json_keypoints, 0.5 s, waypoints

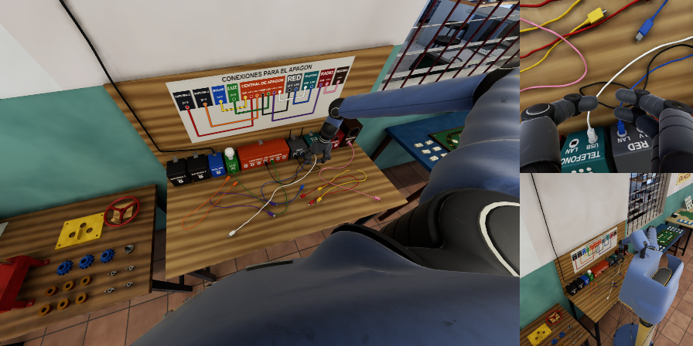R 629 -558 82, 2 4 -100, 34 94 5, 24, tips 0 -24 159, 15 23 160, -15 23 160. Base. Head -20 54. Camera 123 -35 885, 55 -20 -81, -34 -94 0
{"arm": {"points": [626.0, -562.8, 201.8, 621.2, -578.8, 80.9, 636.4, -537.4, 82.9], "thumb": [0.0, -23.8, 158.9], "index": [15.2, 22.5, 160.3], "middle": [-15.2, 23.1, 159.9]}, "base": [0.0, 0.0, 0.000], "head": [-0.349, 0.944]}

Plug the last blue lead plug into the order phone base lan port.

{"arm": {"points": [543.2, -455.4, 181.9, 530.0, -472.2, 61.8, 558.6, -438.7, 62.0], "thumb": [0.0, -24.4, 159.3], "index": [15.2, 23.1, 160.5], "middle": [-15.2, 23.5, 159.9]}}
